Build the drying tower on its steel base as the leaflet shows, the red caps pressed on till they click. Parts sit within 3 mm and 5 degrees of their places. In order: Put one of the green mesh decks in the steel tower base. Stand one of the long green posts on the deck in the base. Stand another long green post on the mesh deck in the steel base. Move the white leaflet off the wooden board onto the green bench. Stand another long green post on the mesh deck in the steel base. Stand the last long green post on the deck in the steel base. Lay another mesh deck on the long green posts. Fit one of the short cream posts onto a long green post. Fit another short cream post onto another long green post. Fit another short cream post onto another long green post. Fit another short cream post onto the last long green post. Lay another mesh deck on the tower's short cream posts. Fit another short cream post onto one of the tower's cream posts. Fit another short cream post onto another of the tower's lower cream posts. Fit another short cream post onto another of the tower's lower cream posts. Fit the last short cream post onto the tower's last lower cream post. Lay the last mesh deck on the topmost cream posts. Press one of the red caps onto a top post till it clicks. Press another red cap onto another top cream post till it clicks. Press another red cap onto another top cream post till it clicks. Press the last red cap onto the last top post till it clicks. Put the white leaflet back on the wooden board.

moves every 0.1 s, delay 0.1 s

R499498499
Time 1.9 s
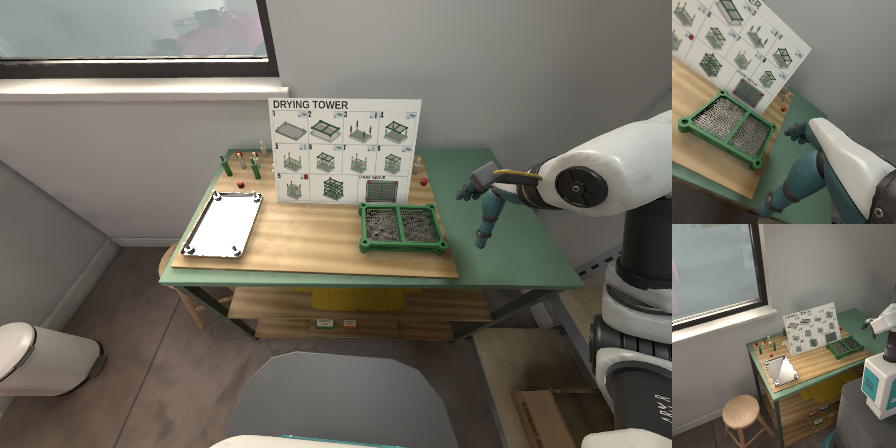C552 R566583321500600500508500600096t515488623i521606624m504606625r487607622l472604602e607591262 E504546

hold
Ri501500500r500489501l500498501
Ri502500500m501500500r500458494l502476507
Rm502500500r502436467l506446496
Rm502500500r503448447l507438468
Ri501500500r502475456l504461454
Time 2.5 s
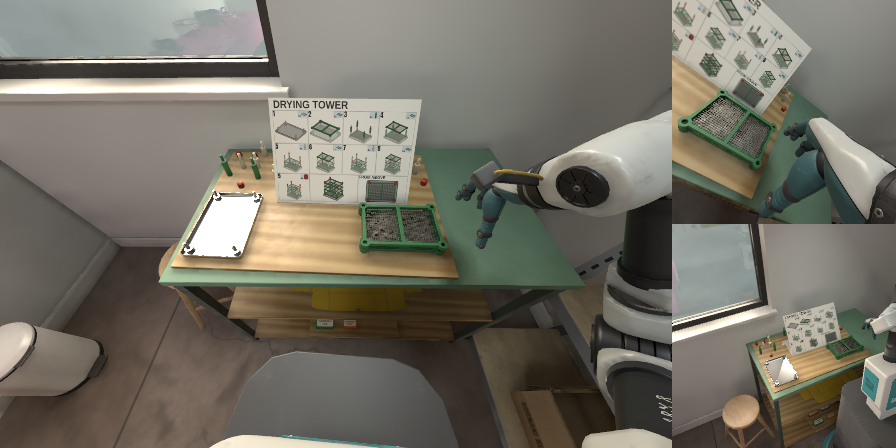C552 R566583320500600500508500600096t515488623i523605624m505606625r488564615l474579609e607591262 E504546

Rl502488462
hold
Rr500501495l501500494
R498497499r500500498l500500498
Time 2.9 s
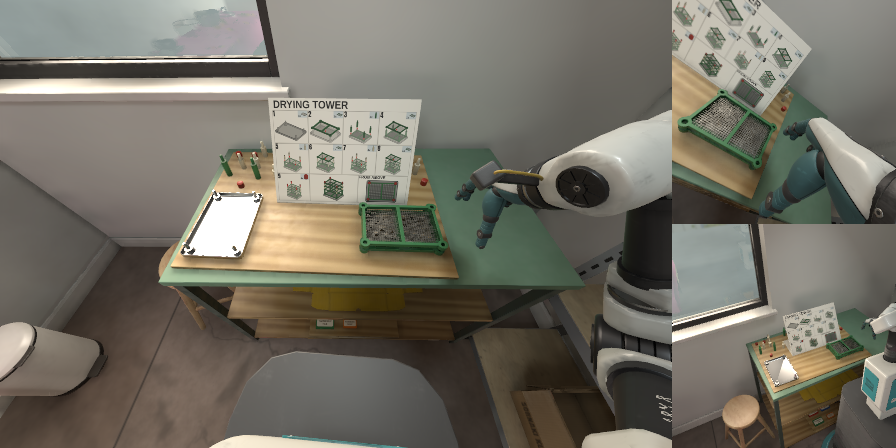C552 R566583320500600500508500600096t515488623i524605624m506606625r490539571l479539562e607591262 E504546

R498492499r500500498e501494497
R498485499r500500498e500487496
R499479499r500500498e499481494
R498476499501500500500e499478495
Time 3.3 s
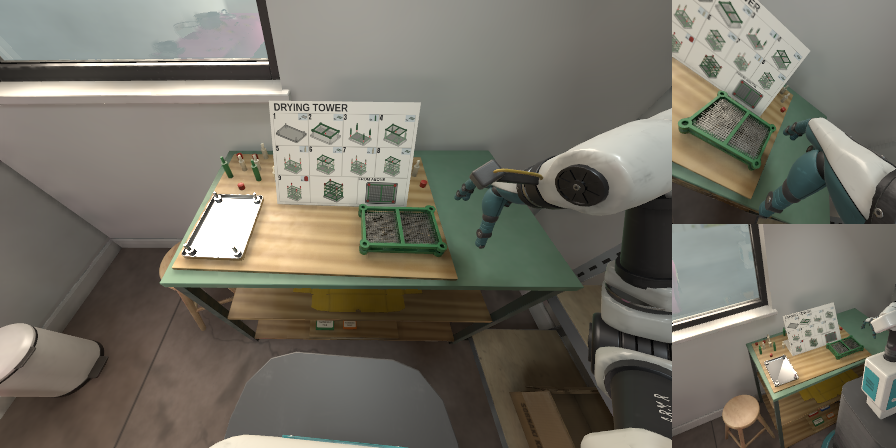C551 R566583321500600500508500600096t515488623i524605624m506606625r490540568l478539560e607591263 E504546

R498472499r500501499e498477498
R498472500e497477500
R499474500e498478498
R499479499e499480495
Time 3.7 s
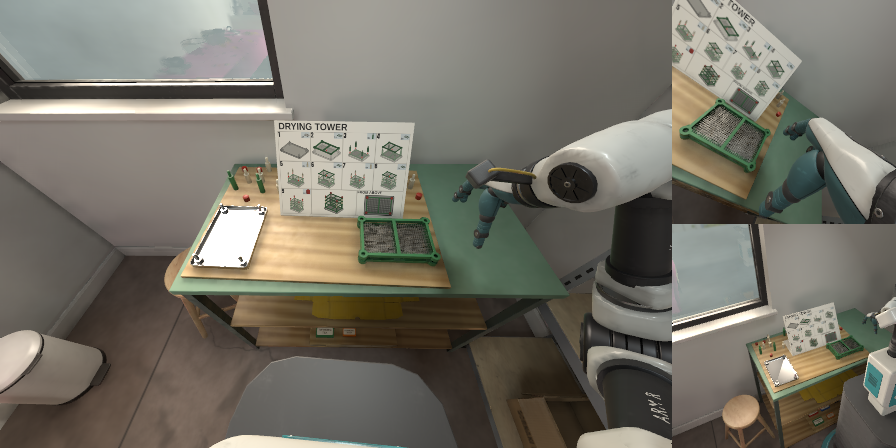C550 R566582325500600501508499600096t515488623i524605624m506606625r490540566l478539560e605592267 E504546

R499480499e499481495
R498480499e499481495
R498478499e499479496
R498478499e499479496
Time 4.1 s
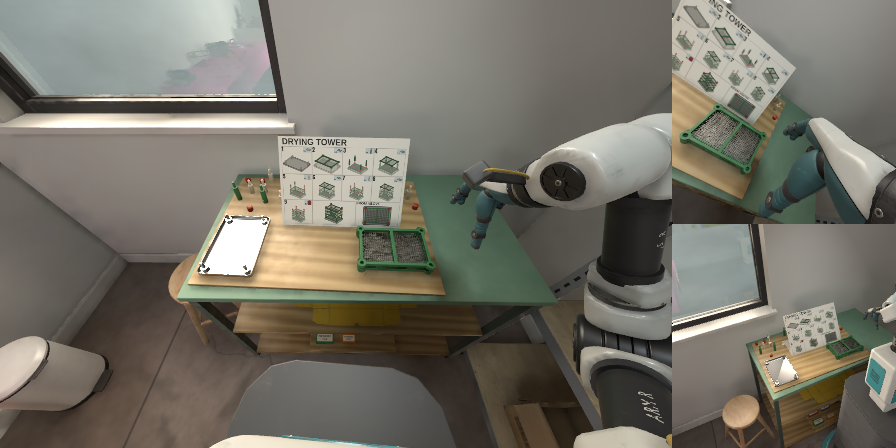C548 R567583328500600501508499600096t515488623i524605624m506606625r490540566l478539560e604593269 E504546

R499479500e500479496
R499480500e500480495
R499480499e500480495
R499480499e500480496
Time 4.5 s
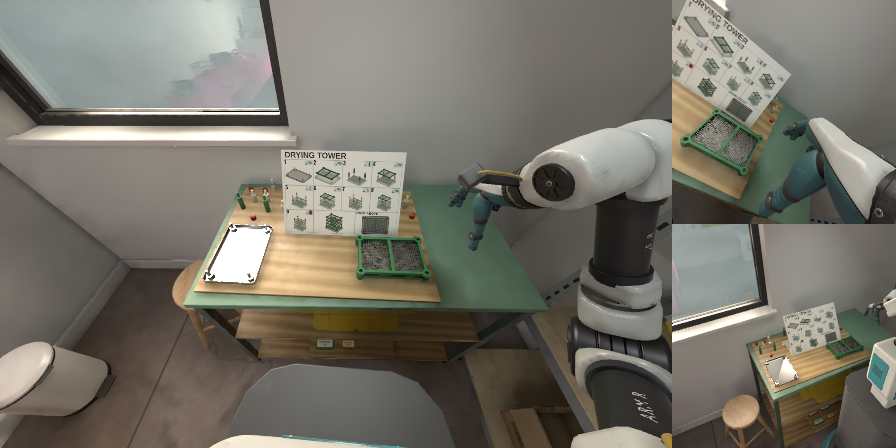C547 R567583330500600501508499600096t515488623i524605624m506606625r490540566l478539560e603594271 E504546

R498481499e500481496
R498481500e500481496
R498480500e500480496
R499480500499500500500e501480496
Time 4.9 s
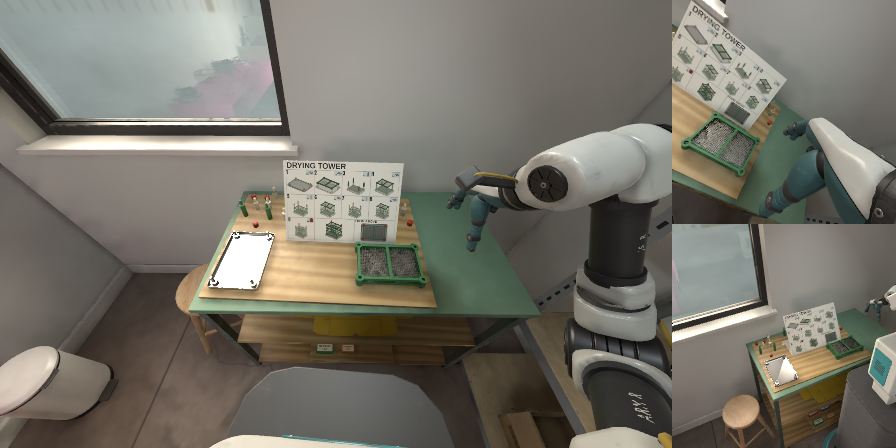C546 R567584332500600501508499600096t515488623i524605624m506606625r490540566l478539560e603594272 E504546

R499479499e501479496
R499478499e501478496
R498479499e502479495
R498482500e502480493
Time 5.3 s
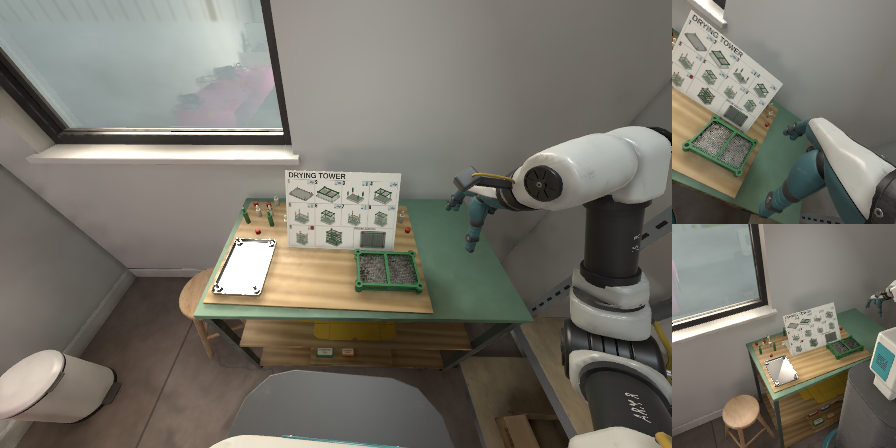C546 R567585333500600500508500600096t515488623i524605624m506606625r490540566l478539560e602595273 E504546

R498487500e503484492
hold
R499498499
hold
